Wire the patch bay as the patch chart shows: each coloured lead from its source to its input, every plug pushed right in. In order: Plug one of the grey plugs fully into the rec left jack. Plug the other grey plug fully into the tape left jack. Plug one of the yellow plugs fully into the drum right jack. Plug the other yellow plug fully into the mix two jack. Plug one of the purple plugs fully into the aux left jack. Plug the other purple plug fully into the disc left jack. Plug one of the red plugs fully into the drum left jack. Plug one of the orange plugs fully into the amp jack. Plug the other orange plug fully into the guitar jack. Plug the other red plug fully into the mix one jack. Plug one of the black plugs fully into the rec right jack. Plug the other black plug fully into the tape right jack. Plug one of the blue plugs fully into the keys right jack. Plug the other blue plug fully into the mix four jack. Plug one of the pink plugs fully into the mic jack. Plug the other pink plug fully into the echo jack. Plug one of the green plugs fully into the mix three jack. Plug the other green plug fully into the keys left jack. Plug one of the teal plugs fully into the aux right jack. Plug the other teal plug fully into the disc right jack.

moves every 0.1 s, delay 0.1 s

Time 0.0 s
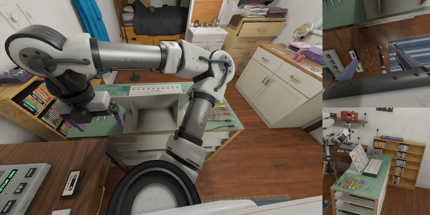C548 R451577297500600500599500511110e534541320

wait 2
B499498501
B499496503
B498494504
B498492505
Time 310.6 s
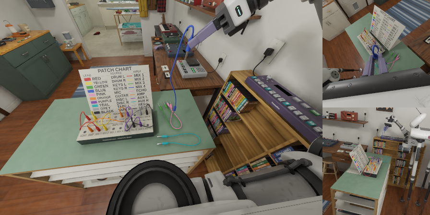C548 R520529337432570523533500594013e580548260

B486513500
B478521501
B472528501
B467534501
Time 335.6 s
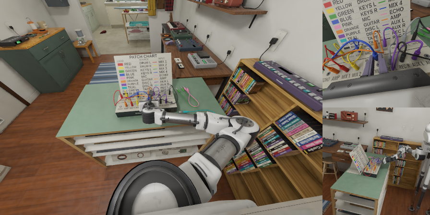C548 R479625378490542590599499512013e569588298

R500497500
R500495499499500500500
R500496497495500499500e499487503
R500498495491500499500e499481504
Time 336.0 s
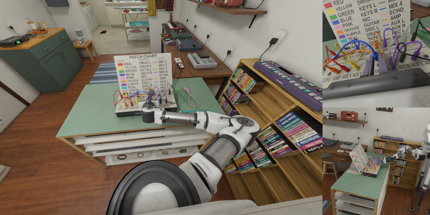C548 R478623378490545589599499512013e569585298

R500499494489500499500e498481504
R500499494490500499500e499483503
R500502497494500500500
R500503501498500500500
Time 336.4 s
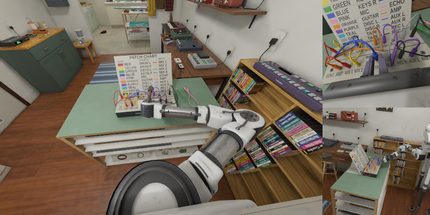C548 R478623376490556582599500512013e569580300

R500504503
R500504503
R500504503
R500503503
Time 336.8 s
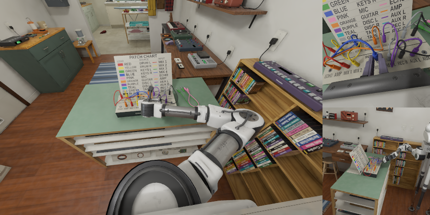C548 R479625377490557582599500512013e569580300

R500503501
R500505499
R500506499
R500508499
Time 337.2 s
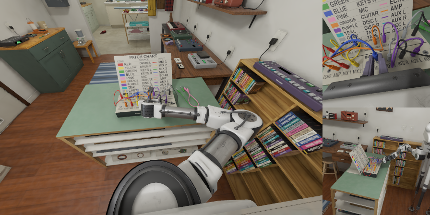C548 R478626377490555583599500512013e569582300

hold
hold
hold
R500510500
R500512500
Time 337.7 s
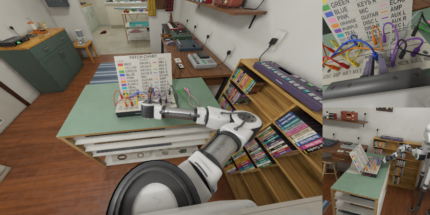C548 R478626377490554583599500512013e569582300

R500514500
R500516500
R500519501
R500521501e498501503
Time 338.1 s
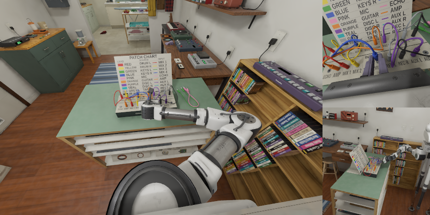C548 R478626378490553584599500512013e569584300

R500520501e498500503
R500517501e498504502
R500512500
R500514500
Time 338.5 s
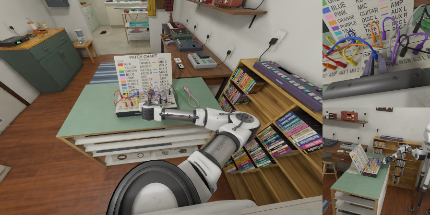C548 R478629378490554583599500512013e568584301

R500516500
R500518500
R500518499
hold
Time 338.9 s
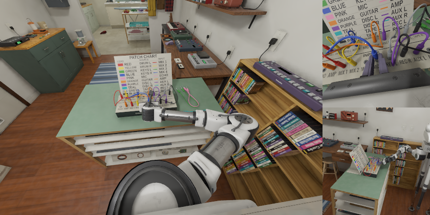C548 R478632378490554584599500512013e568586300

R500509499
hold
R500506498497500500510
R500505499497500500508
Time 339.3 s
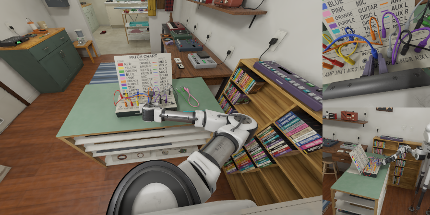C548 R478633378490555583599500512013e568586300

R500503499
R500497501
R500487505
R500486504e498488503
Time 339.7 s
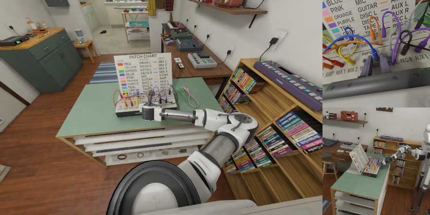C548 R478632378490556582599500512021e568585300

hold
hold
R500500500500500500479
R500500500
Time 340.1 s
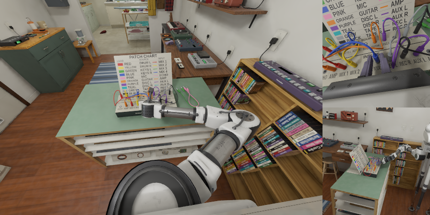C548 R478629379490557582599500512015e568582301

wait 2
R500501500
R500503500
R500505500
R500508500
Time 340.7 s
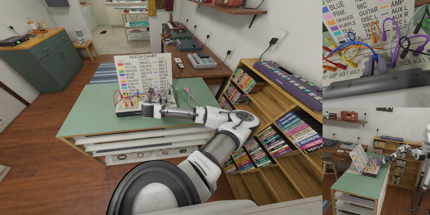C548 R478629379490556582599500512013e568583301

R500510500
R501512500
R501515501
R500516500
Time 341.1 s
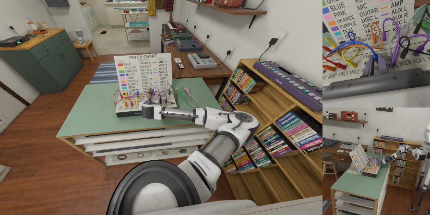C548 R478630379490555583599500512013e568584301

R500512500
R500509500
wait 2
R501505500499500500500
R500501500500500500510e500498500
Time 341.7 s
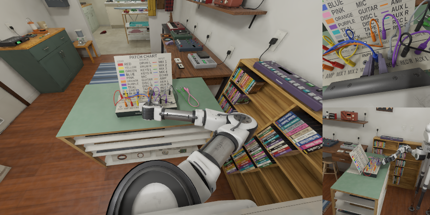C548 R478632379490555583599500512013e568586301

R500500500500500500508e499496501
hold
hold
hold
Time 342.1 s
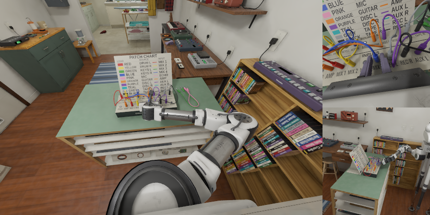C548 R478632379490555583599500512022e568585301

R501497496
R502492491
R503484481
R504476472500500500509
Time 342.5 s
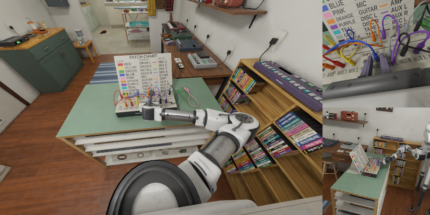C548 R479630377490555583599500512021e569584299

R505468470497497499500
R507463476493493498500
R509462489488487497500e512441470
R511463501484483496500e508437469
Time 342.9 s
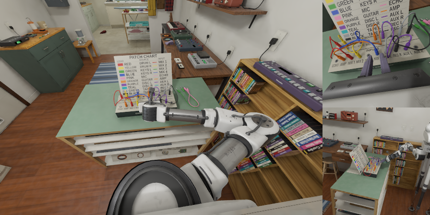C548 R481618366487559580599499516021e574575292

R514464511482480494500e503460479
R517466517482478493500e499478491
R521470520483477493500e494485503
R524473521484477491500e490491515
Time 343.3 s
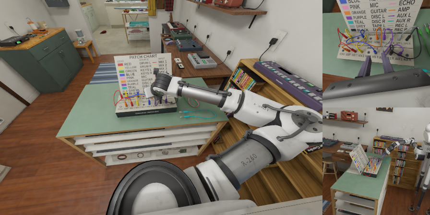C548 R487603369474577558590498543030e576556283

R526478522485476489500e486494524
R527483522486476488500
R529486523487476487500
R531489523489476487500
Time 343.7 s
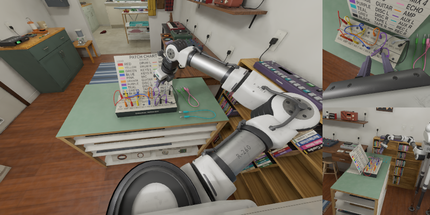C548 R498593378472591529571499570030e570553291

R532493524490476486500
R532496524492476484500e471489530
R532498524494476483500e470487527
R533499524496476483500
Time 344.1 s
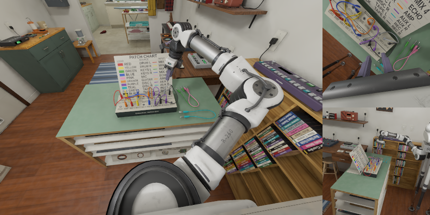C548 R511589388484598507542501591030e559551305

R533502524497476483500
R532504524498476483500
R532507523500475483500
R532508523502475483500e490498507
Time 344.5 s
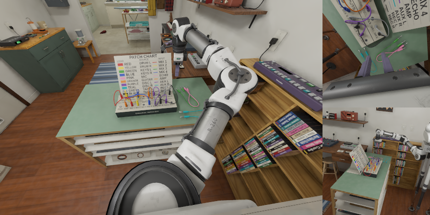C548 R525590397506600499508500600030e549549314

R531511522503475484500e496498502
R529514521504474484500e503501498
R528518520506474485500e511505494
R526520519507474486500e516505490
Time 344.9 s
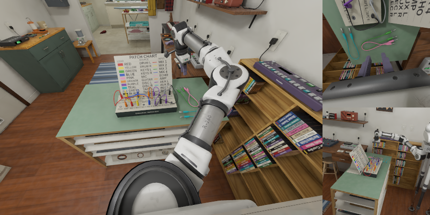C548 R539595407529595510467500594030e548549315

R525522517508474487500e520506486
R522524515509474488500
R519527513510474489500
R516528511510474490500
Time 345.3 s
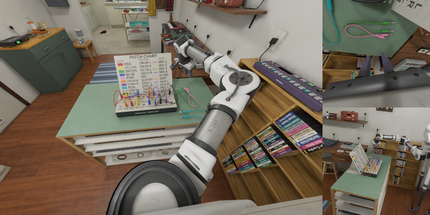C548 R549604414538587533434500575030e557553308

R514529509511474492500
R512530508512474493500e528518473
R510529506512473494500e526520473
R507529505512473495500e524524473
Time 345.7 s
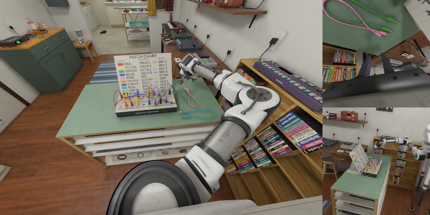C548 R554615417532577556413500550030e566559301

R506529504513473497500
R505529503513474499500
R504530502512477500500e513525481
R503531502510480500500e506515491
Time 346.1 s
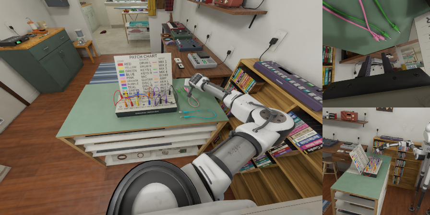C548 R557628419507562578400500509030e576572288

R502527501507486500500e504510497
R502520500504492500500e501508498
R501511500e500505500
R500505500501499501500
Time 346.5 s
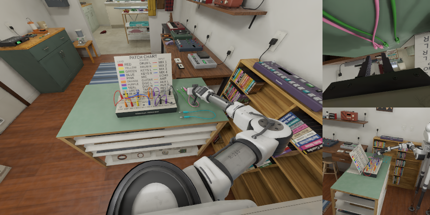C548 R558638420493555583400501491030e576575287

hold
hold
hold
R500501505499500500484
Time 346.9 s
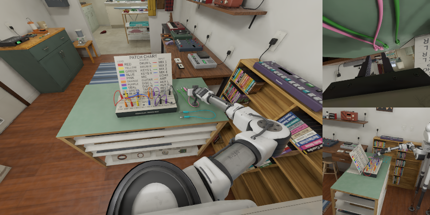C548 R558639419492554584400500491030e577576287

R499501512498500500500
R498502521497501499500
R497504528496501499500
R497505533496501499500
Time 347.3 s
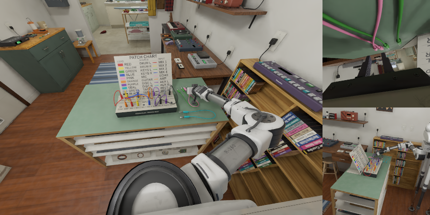C548 R557640424492556583400500491029e573572293

R497503535496501499500
R497507530497501500500
R498512522498501500500
R499515513499501500500
